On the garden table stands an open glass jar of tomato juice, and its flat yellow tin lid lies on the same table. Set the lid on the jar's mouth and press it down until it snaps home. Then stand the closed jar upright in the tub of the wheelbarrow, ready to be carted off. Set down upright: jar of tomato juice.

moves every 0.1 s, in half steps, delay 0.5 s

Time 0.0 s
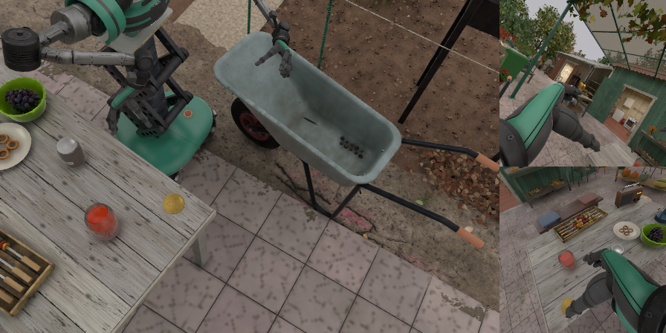C564 R423814436525577441404524490096t515488623i521606624m504606625r487607622l472604602e357752458 L536828513439509421431541559096t515512623i521394624m504394625r487393622l472396602e502822631

hold
Rm500498500
Ri498500500m500481499r500489501l500498501
Ri496500500m500456485r500458494l502476507
Ri495500500m502445462r502437467l506446496
Rm502460457r503450448l507439468
Ri498500500m502483469l505462455
Rl501489465
Rm500499494l500500486
Rm500500496r500501495l501500495
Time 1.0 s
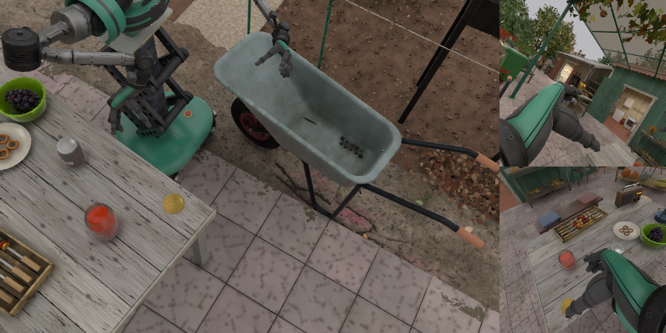C564 R423814436525577441404524490080t515488623i517606624m504560609r488562613l474576609e357752458 L536828513439509421431541559096t515512623i521394624m504394625r487393622l472396602e502822631

Rl501501497
R503506502505502496500r500500498l501500498
R510514507512504494500r500500499l500501499
R515524513520508489500e501516491
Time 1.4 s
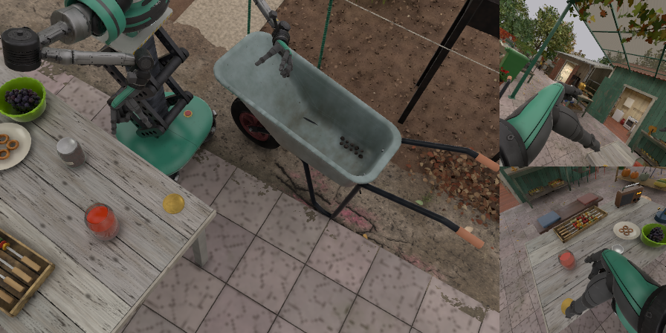C564 R423814436525577441403524490072t515488623i515605624m506544577r490539571l478538563e357752458 L536828513439509421431541559096t515512623i521394624m504394625r487393622l472396602e502822631

R522532518529510483500e501522491
R529538525536514479500e498530489
R539540532545518473500e497542486
R549540538553522469500e496550485
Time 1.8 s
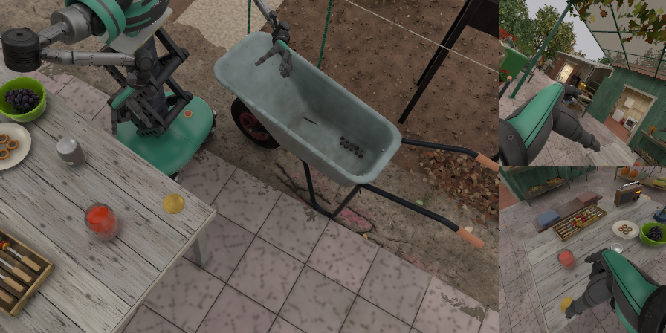C564 R424816437526578444404527492072t515488623i515606624m506544575r490540567l479538560e357754457 L536828513439509421431541559096t515512623i521394624m504394625r487393622l472396602e502822631

R559534545559528463500e497554486
R568526549567534459500e496562488
R579510547572540455500e497566491
R588494539579546452500e496572492
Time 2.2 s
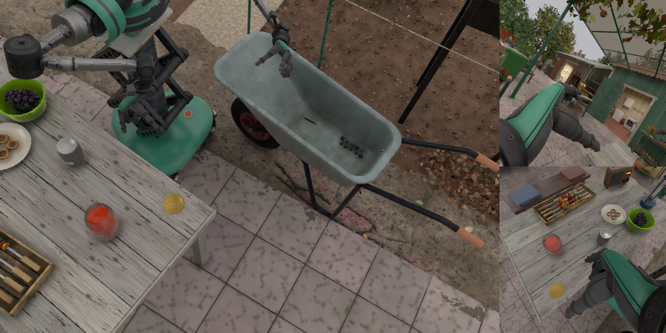C564 R430824443534586462409540511072t515488623i515606624m506544575r490540566l479539560e357760455 L536828513439509421431541559096t515512623i521394624m504394625r487393622l472396602e502822631

R593478527583550450500e495582497
R590466511587554448500e489584505
R581468495588556449500e488582511
R564480478582556455500e483574517
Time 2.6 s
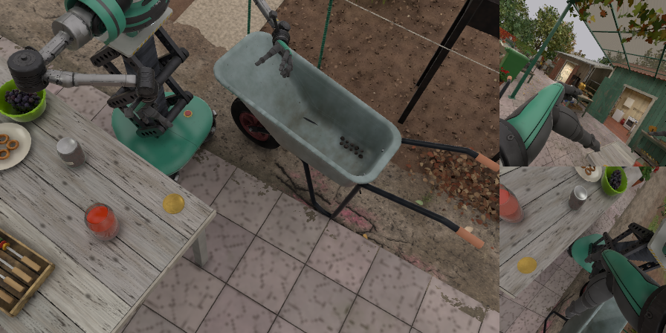C564 R445829454553584493431548554072t515488623i515606624m506544575r490540566l479539560e357772452 L536828513439509421431541559096t515512623i521394624m504394625r487393622l472396602e502822631

R548498455576562460500e472570527
R538510420572580469500e469570534
R529522391575592483500e470572540
R520528380578594493500e479574541
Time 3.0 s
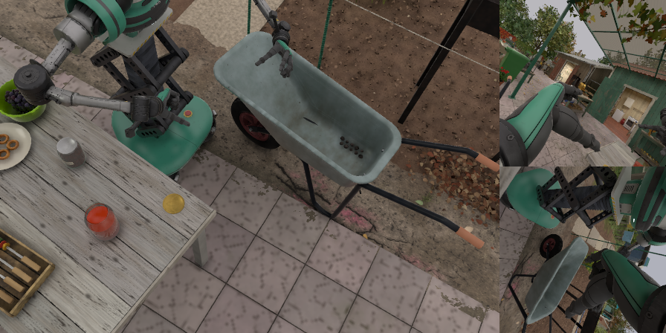C564 R465822458581558512474516595072t515488623i515606624m506544575r490540566l479539560e355787453 L536828513439509421431541559096t515512623i521394624m504394625r487393622l472396602e502822631

R511536386583588496500e490578542
R502544395585582493500e499580543
R495554405586578491500e507576543
R488564419587572487500
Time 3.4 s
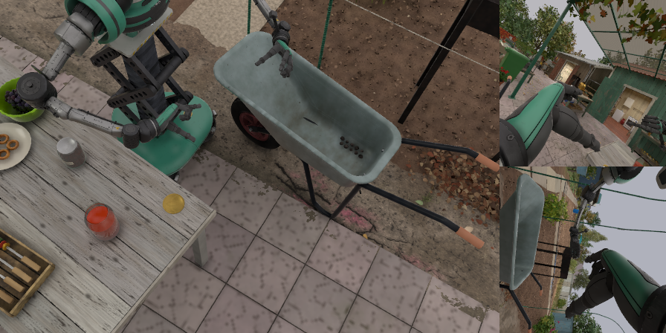C564 R474822442592538488527463589072t515488623i515606624m506544575r490540566l479539560e350802459 L536828513439509421431541559096t515512623i521394624m504394625r487393622l472396602e502822631

R482572431585568486500
R473586445583566485500
R465598456581564485500e520560545
R457612470578562488500e518550544
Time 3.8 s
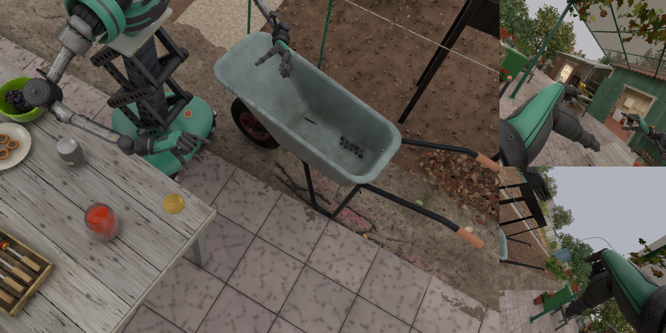C564 R475832418578552464561424523072t515488623i515606624m506544575r490540566l479539560e350817467 L536828513439509421431541559096t515512623i521394624m504394625r487393622l472396602e502822631

R450618485573560492500e517542543
R447620500568556493500e514538543
R446618511561550496500e512532540
R449608521554544499500e511526534
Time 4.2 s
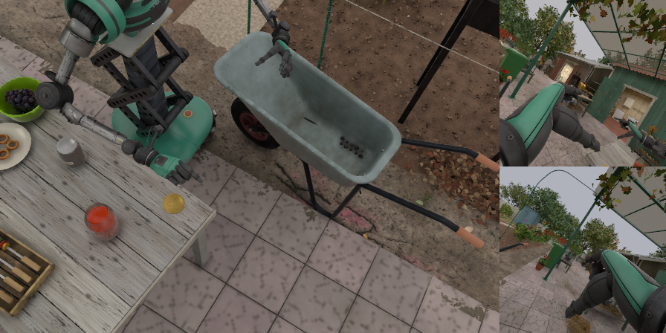C564 R469851405567567468546429447072t515488623i515606624m506544575r490540566l479539560e353830476 L536828513439509421431541559096t515512623i521394624m504394625r487393622l472396602e502822631

R455592527546538500500e508520530
R462576527538532502500e507518525
R470558526528524502500e506512519
R479542520520516502500
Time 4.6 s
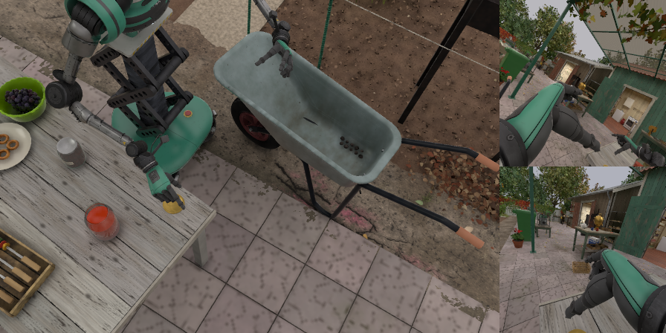C564 R458877404560577480513466407072t515488623i515606624m506544575r490540566l479539560e356838485 L536828513439509421431541559096t515512623i521394624m504394625r487393622l472396602e502822631

R489524512512510501500
hold
R499500502502500501500
R500498500
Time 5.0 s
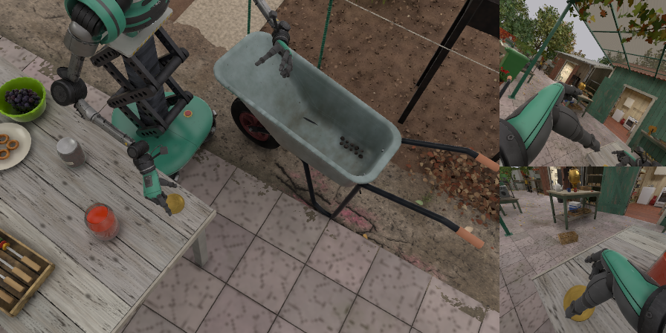C564 R450894410556582489489495401072t515488623i515606624m506544575r490540566l479539560e357842490 L536828513439509421431541559096t515512623i521394624m504394625r487393622l472396602e502822631

hold
R500500500t500502501i500498501
R506516502t500504501i500496501l500500499
R512536501t500518504i500483504m500500497r500500498l500500498
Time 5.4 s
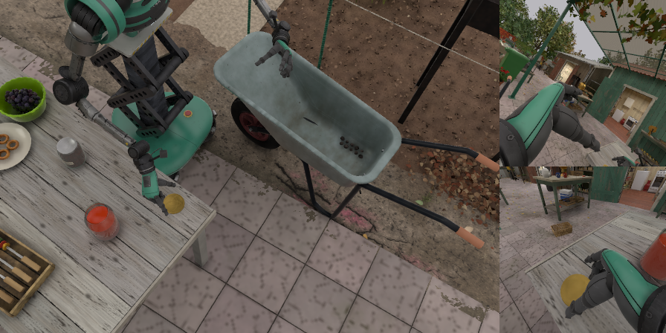C564 R448897412555583492485500401072t515488623i515606624m506544575r490540566l479539560e358842492 L536828513439509421431541559096t515512623i521394624m504394625r487393622l472396602e502822631

R512544501t500505501i500497501m500500499r500500499l500500499
R507542500t500498499i500506498r500500501l500500501
R502538501m500500502r500500501l500500501
R500530500t500495499m500500501
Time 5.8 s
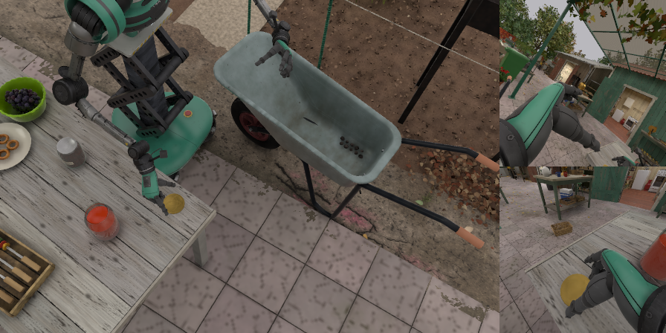C564 R449898412555583492485500401069t515489623i515602625m506544575r490540566l479539560e359842492 L536828513439509421431541559096t515512623i521394624m504394625r487393622l472396602e502822631

R499518502
R499518504i499506498
Rt496500500i498506498
Ri498507498
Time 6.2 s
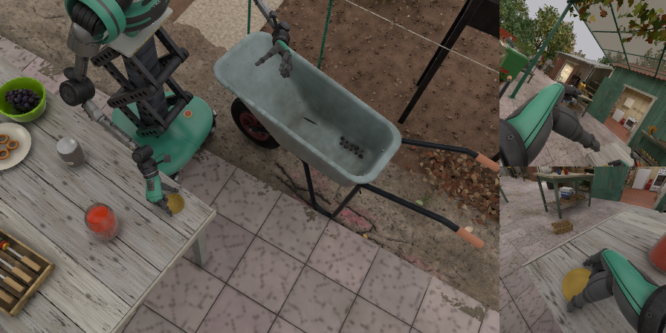C564 R451907412556583492485500401063t516493624i516597626m506544574r490540566l479539560e364845493 L536828513439509421431541559096t515512623i521394624m504394625r487393622l472396602e502822631

Rt496503500i498502499
Rt497509500i499493500
Rt497513500i499486499
Rt497516498i499484496
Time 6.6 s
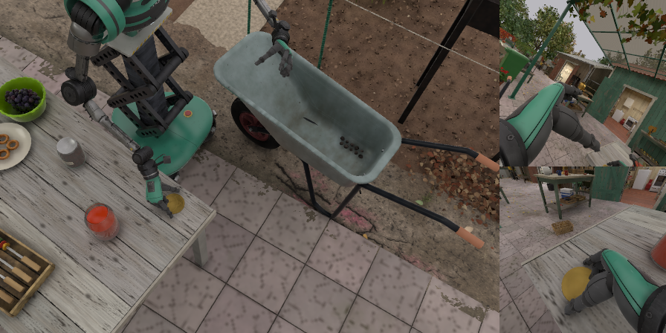C564 R451908412556582492486500401066t518491624i516599626m506544574r490540566l479539560e364845493 L536828513439509421431541559096t515512623i521394624m504394625r487393622l472396602e502822631

Rt496516493i498482491
Rt495515485i498486489
Rt495513490i499496501
Rt497510502i501491504m500500498r500500498l500500499
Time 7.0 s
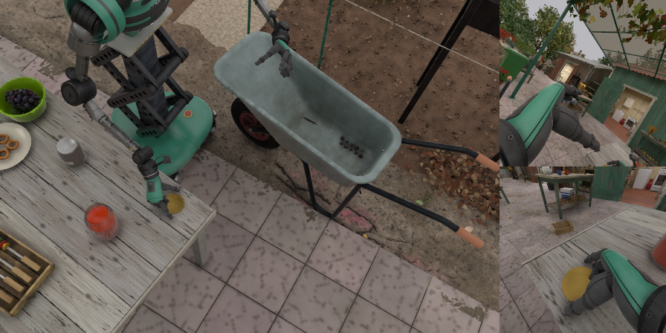C564 R451907412556582492486500401065t519493624i517601624m506544574r490540566l479539560e364845493 L536828513439509421431541559096t515512623i521394624m504394625r487393622l472396602e502822631

Rt500507509i501483504m500500497r500500497l501500497
Rt501508508i500481500m500500497r500500497
Rt499510504i500481498m500500497r500500497l501501497
Rt497513497i501484495m500500497r500500497
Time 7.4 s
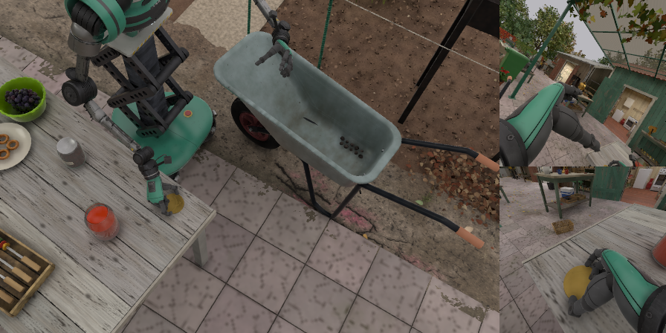C564 R451909412556583492486500401046t517507614i515593615m506544574r490540566l479539560e365846493 L536828513439509421431541559096t515512623i521394624m504394625r487393622l472396602e502822631

Ri501485495m500500497r500500497l500500498
Rm500500497r500500497l500500498 L501500498
hold
R499510502t496510498m500500497r500501497l500501498
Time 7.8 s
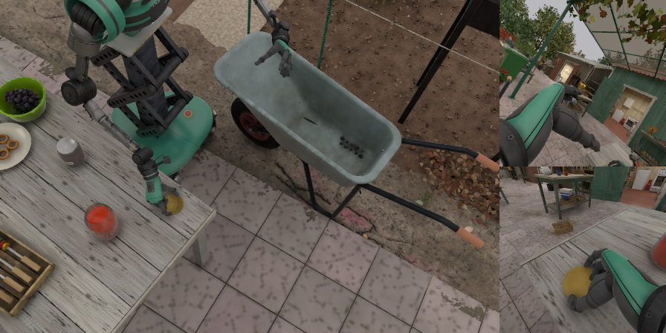C564 R450908411556582492485500401043t521507622i515587620m506544571r490540563l479539556e364845493 L536828513439509421431541559096t515512623i521394624m504394625r487393622l472396602e502822631

R499498502
R499482502m500500497l500501498e489496498
R499456502499504502500t497513498m500501498r499501499e483494496
R500434500497506501500e482492498
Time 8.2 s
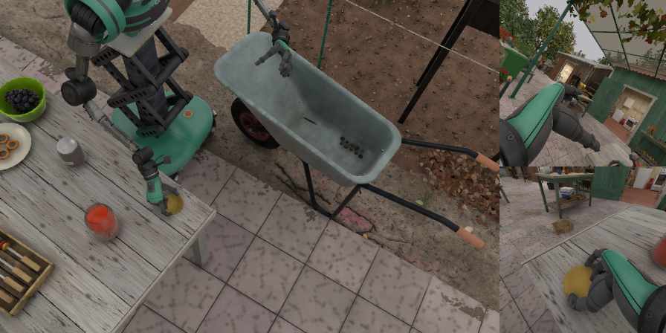C564 R451908412556582492486500401043t521509621i515590617m506544567r491540559l479540554e364845493 L536828513439509421431541559096t515512623i521394624m504394625r487393622l472396602e502822631

R500420500500510500500t501515498m500501499r499501499l500501499
R502412501500514500500
R502406501500514500500
R502406501500514500500e500498493
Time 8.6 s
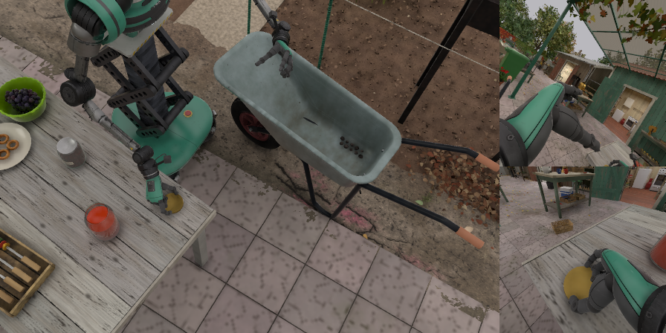C564 R451904412555583492484500401045t517506620i515587617m506544564r490541557l478541552e362845493 L536828512439509422431541559096t515512623i521394624m504394625r487393622l472396602e502822631

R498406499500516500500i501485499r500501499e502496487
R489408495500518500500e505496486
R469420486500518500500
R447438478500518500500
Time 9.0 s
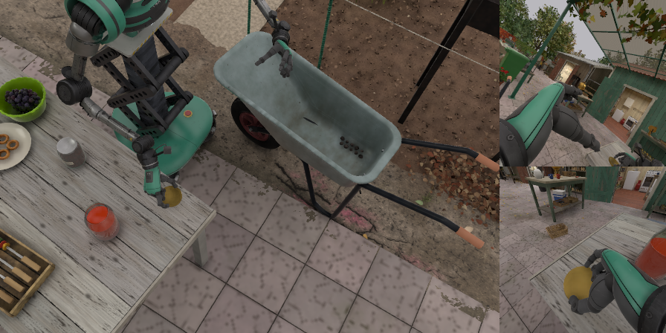C564 R450886412554583486476500403045t518506620i515587617m506545563r490542556l478542551e360844493 L536828513439509422431541559096t515512623i521394624m504394625r487393622l472396602e502822631

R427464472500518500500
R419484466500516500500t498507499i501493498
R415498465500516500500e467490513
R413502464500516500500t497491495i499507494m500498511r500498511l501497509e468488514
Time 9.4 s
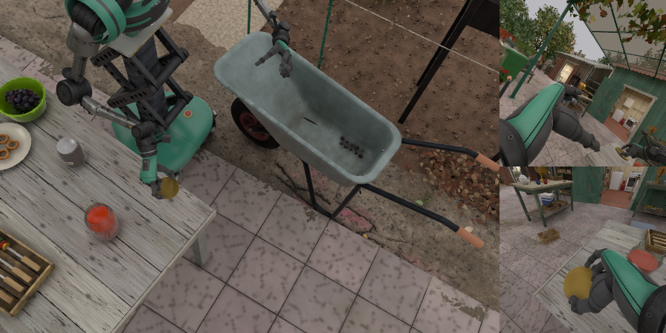C564 R447867410552583479463500407045t518506620i514588617m506545563r490543556l478542551e361843491 L536828513439509421431541559096t515512623i521394624m504394625r487393622l472396602e502822631

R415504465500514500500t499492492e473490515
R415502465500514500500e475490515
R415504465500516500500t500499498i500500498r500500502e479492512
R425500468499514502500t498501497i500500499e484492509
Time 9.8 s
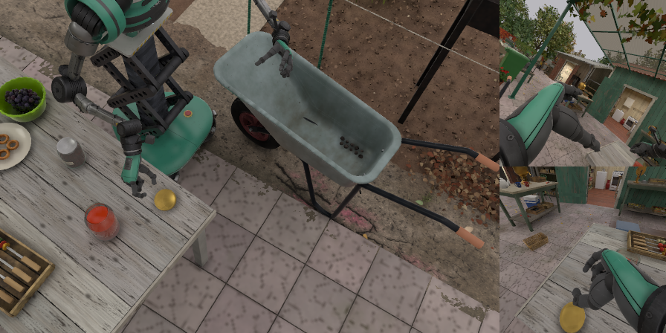C564 R430862403549583473452500412023t517520618i516572615m506545563r490543556l478542551e355841493 L536828513439509421431541559096t515512623i521394624m504394625r487393622l472396602e502822631

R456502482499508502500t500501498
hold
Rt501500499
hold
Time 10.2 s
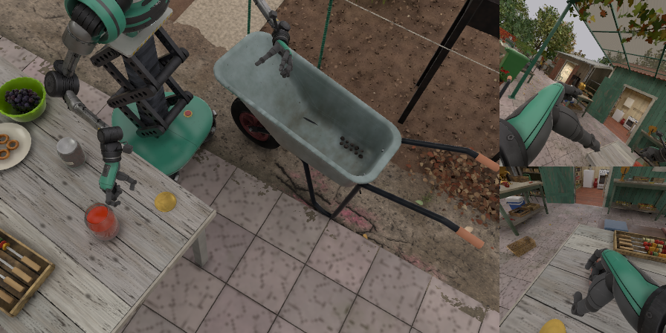C564 R412863396546583468443501418033t515513611i515579609m506543574r490541566l479539560e349839496 L536828513439509421431541559096t515512623i521394624m504394625r487393622l472396602e502822631

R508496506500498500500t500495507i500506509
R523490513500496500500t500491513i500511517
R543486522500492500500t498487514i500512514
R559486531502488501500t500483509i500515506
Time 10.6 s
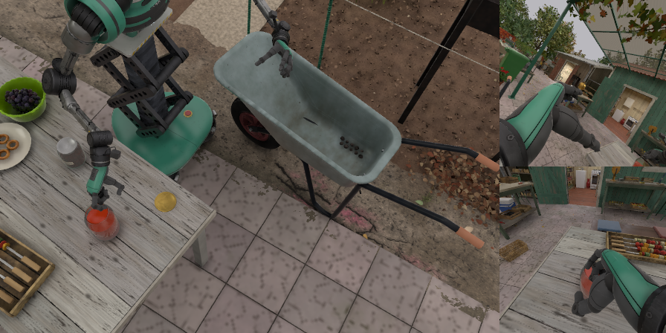C564 R406863393545583467440500420032t515514609i516579609m506543574r490540566l479539560e348839497 L536828513439509421431541559096t515512623i521394624m504394625r487393622l472396602e502822631

R570492536502484501500i500511500e510502490
R573504538502482501500t501492500e510502490
R570518539500482500500e511504495
R564536537500482500500
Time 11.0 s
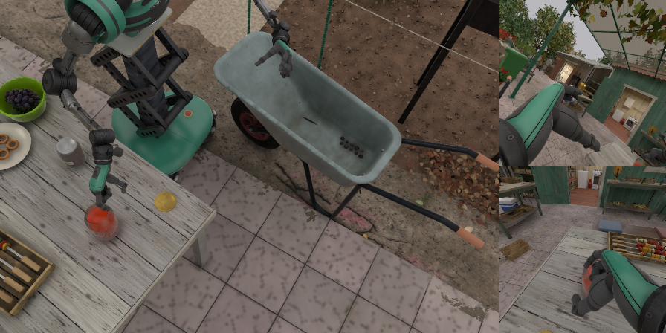C564 R411861396546583468443500418047t515505621i515591624m506543574r490540566l479539560e349839496 L536828513439509421431541559096t515512623i521394624m504394625r487393622l472396602e502822631

R555552533502482501500i500504499
R545566526502482501500
R536574522500482500500
R526580518500484500500e502504508
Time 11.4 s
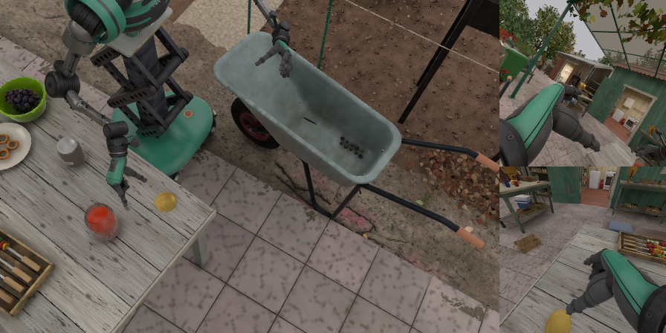C564 R426862404548584474453500412064t515491624i515598626m506543574r490540566l479539560e351840495 L536828513439509421431541559096t515512623i521394624m504394625r487393622l472396602e502822631

R519580515500486500500
R515576513502488501500
R514564512502490501500
R510550510500492500500
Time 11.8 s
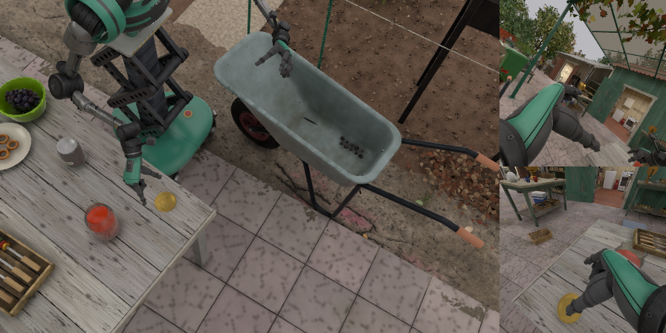C564 R437875410551584481465500406066t515491624i515602625m506543574r490540566l479539560e354842497 L536828513439509421431541559096t515512623i521394624m504394625r487393622l472396602e502822631

R505530506500494500500
R502512504
R500502500
hold
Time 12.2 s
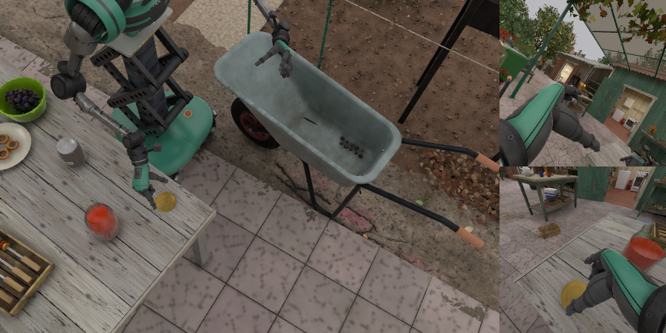C564 R441891414552585486474500403066t515491624i515602625m506543574r490540566l479539560e356843498 L536828513439509421431541559096t515512623i521394624m504394625r487393622l472396602e502822631

hold
R503518499
R504538498e514506500
R504546498e516508501
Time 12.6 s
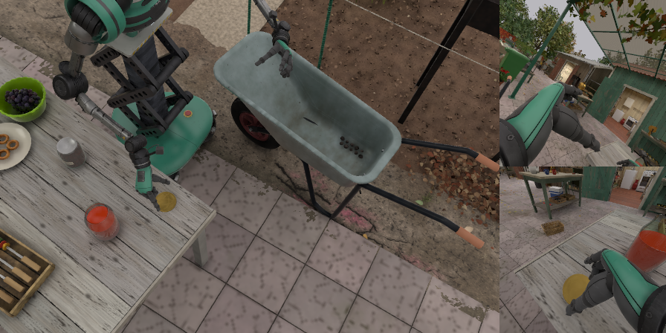C564 R442896414552585488476500403066t515491624i515602625m506543574r490540566l479539560e356844498 L536828513439509421431541559096t515512623i521394624m504394625r487393622l472396602e502822631

R503544499e515508503
R502538501e514508505
R499528502e509506504
R499514502
hold
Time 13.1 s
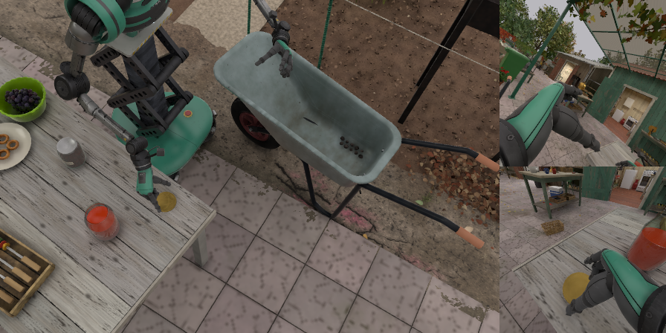C564 R442901414552585488476500403066t515491624i515602625m506543574r490540566l479539560e359845498 L536828513439509421431541559096t515512623i521394624m504394625r487393622l472396602e502822631

Rt498501500
R500506500
Rt498504501i499497501
Rt498510501i499492501
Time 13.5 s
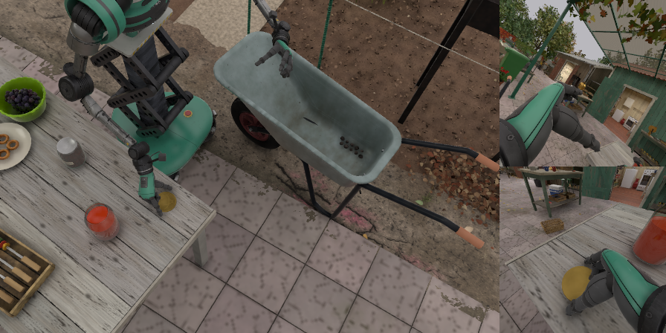C564 R442907414552584488476500403067t516490624i515602625m506543574r490540566l479539560e361846499 L536828513439509422431541559096t515512623i521394624m504394625r487393622l472396602e502822631

Rt499514500i500488501
Rt499513499i500487499
Rt498512495i499488494
Rt497513489i499487487
R499508502t498513489i499490493
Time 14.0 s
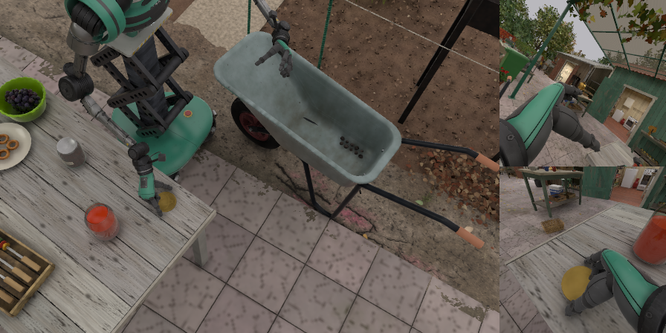C564 R442907414552584488477500403066t517491624i515602625m506543574r490540566l479539560e361846499 L536828513439509421431541559096t515512623i521394624m504394625r487393622l472396602e502822631

Rt498509499i500491500m500500499r500500499l500500499
Rt499507504i501485504m500500497r500500497l501500497
Ri502483502
Rt499509499i502482498m500500497r500500497l501500497
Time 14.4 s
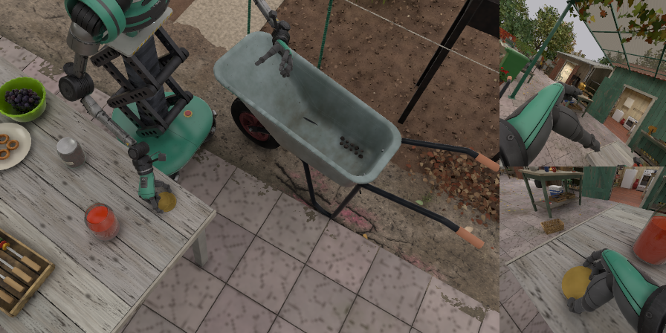C564 R443908414552584488476500403045t518506619i515588619m506543574r490540566l479539560e361846499 L536828513439509421431541559096t515512623i521394624m504394625r487393622l472396602e502822631

Rt499512498m500500497r500500497l500500497
Rt499515498i501485498m500500497
Rm500500497r500500497l500501498
R500498500
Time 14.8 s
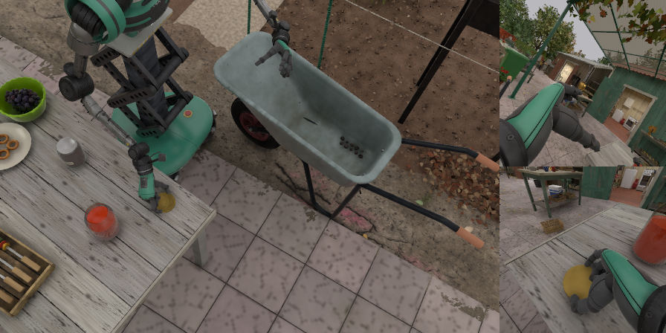C564 R442908414552584487476500403044t517507620i515588620m506543571r490540563l479539557e361846499 L536828513439509422431541559096t515512623i521394624m504394625r487393622l472396602e502822631

R500490500t498512497m500500497r500501497l501501498
R501482498
R500478500
R500476500m500501498r500501498l500501499
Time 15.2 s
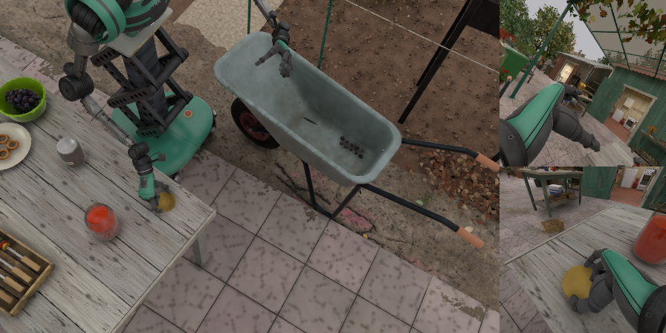C564 R442908414552584488476500403043t518508620i515589619m506543568r490540560l479539554e361846499 L536828513439509421431541559096t515512623i521394624m504394625r487393622l472396602e502822631

R500474500
R500472500
R500468500m500501499r499501499l499501499
R500472500
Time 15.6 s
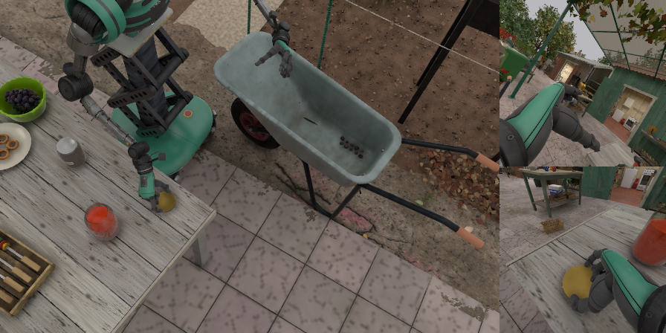C564 R443905414552585488476500403043t517509620i515590619m506543565r490541558l479540552e360846499 L536828513439509421431541559096t515512623i521394624m504394625r487393622l472396602e502822631

R500480500
hold
hold
hold
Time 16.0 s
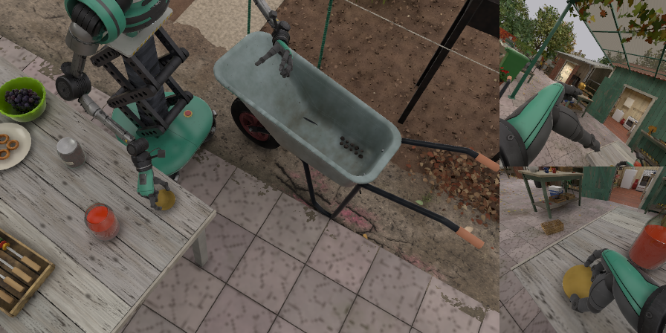C564 R442899414552585488476500403043t517509620i515590619m506544563r490542556l478541551e358845498 L536828513439509422431541559096t515512623i521394624m504394625r487393622l472396602e502822631

R500484500500502500500
R500466500500504500500e493494495
R500450500500506500500e493494495
R500436500500508500500e496496495
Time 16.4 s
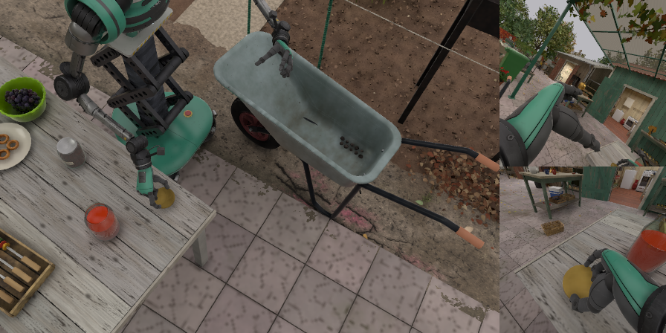C564 R442896414552585488476500403043t517509620i515590619m506545563r489542556l477542551e357844498 L536828513439509421431541559096t515512623i521394624m504394625r487393622l472396602e502822631

R502424501500510500500e499498494
R503416499500512500500e502498489
R495414497500512500500e504498488
R484418491500514500500e502496487
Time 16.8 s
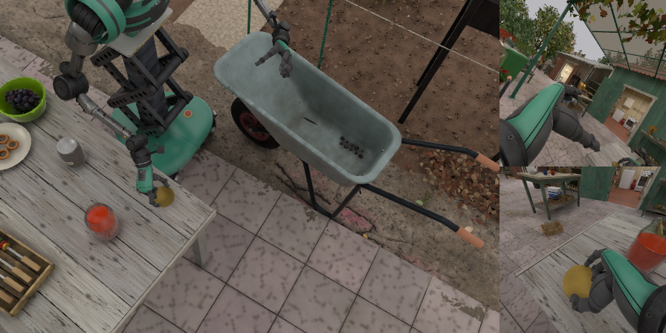C564 R442890414552585486474500403043t517509620i515590619m506545563r489542556l477542551e356844497 L536828513439509421431541559096t515512623i521394624m504394625r487393622l472396602e502822631

R464432482500514500500
R444448471500514500500
R430472464500514500500
R425490461500514500500
